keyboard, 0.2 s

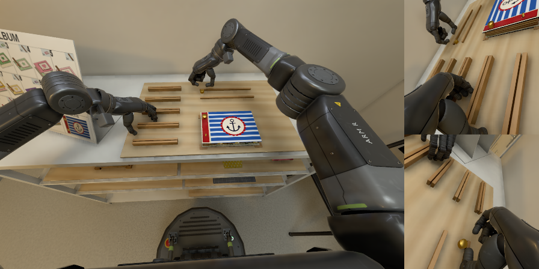R 3 373 519, 0 100 0, -100 0 9, 16, tips 18 25 107, 17 68 108, 7 44 74, -10 41 66, -22 40 59. L -207 386 308, 0 100 1, -67 1 -74, 68, tips 16 -5 124, 21 -88 125, 5 -89 125, -13 -89 122, -27 -92 108. Base. Head -3 47. Camera 1269, 1 82 57, 100 -1 0

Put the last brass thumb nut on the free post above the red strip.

-
